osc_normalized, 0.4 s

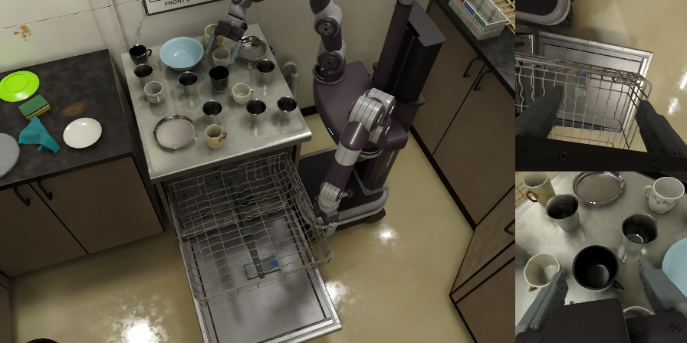R 488 -267 986, 55 46 -70, 70 -71 8, 94. L 306 394 739, 0 0 -100, 0 100 0, 94. Base. Camera 752 1006 2241, -16 -50 -85, -95 31 0

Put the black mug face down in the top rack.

[-0.043, -0.012, -0.058, -0.042, 0.194, 0.078, -1.00, 0.000, 0.000, 0.000, 0.000, 0.000, 0.000, -1.00, 0.000, 0.000, 0.000]
